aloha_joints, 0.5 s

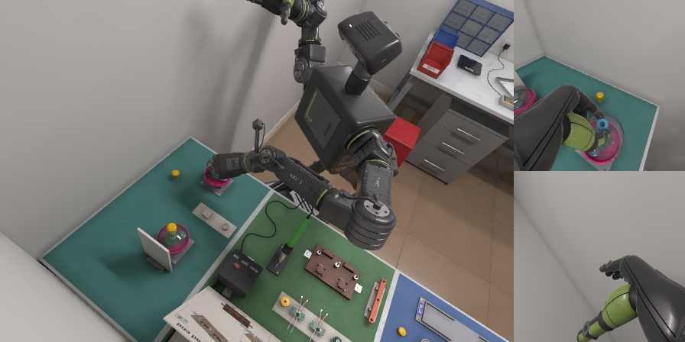R joints 10 135 52 138 -131 58 -2, 340 -97 568, 71 70 5, 62 -65 43, 96, tips 15 -12 123, 21 106 124, 4 106 125, -13 107 122, -28 104 102. L joints 113 43 -116 123 58 -36 109, 455 21 129, -6 -59 -80, -100 8 2, 6, tips 15 -32 125, 16 -62 125, 7 -44 65, -10 -43 57, -22 -41 52. Torso joints 312. Base. Camera 682 552 856, -36 -50 -79, -91 36 19
[1.976, 0.753, -2.017, 2.139, 1.012, -0.626, 1.897, 0.07, 0.015, -0.032, 0.125, 0.016, -0.062, 0.125, 0.007, -0.044, 0.065, -0.010, -0.043, 0.057, -0.022, -0.041, 0.052, 0.183, 2.363, 0.905, 2.410, -2.284, 1.008, -0.030, 1.00, 0.015, -0.012, 0.123, 0.021, 0.106, 0.124, 0.004, 0.106, 0.125, -0.013, 0.107, 0.122, -0.028, 0.104, 0.102, 0.312, 0.000, 0.000, 0.000]

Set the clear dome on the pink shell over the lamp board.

[1.932, 0.741, -2.018, 2.142, 0.932, -0.658, 1.922, 0.00, 0.016, -0.039, 0.123, 0.017, -0.056, 0.123, 0.007, -0.045, 0.065, -0.010, -0.043, 0.056, -0.021, -0.041, 0.053, 0.184, 2.363, 0.904, 2.410, -2.281, 1.006, -0.033, 1.00, 0.015, -0.012, 0.123, 0.021, 0.106, 0.124, 0.004, 0.106, 0.125, -0.013, 0.107, 0.122, -0.028, 0.104, 0.102, 0.312, 0.000, 0.000, 0.000]
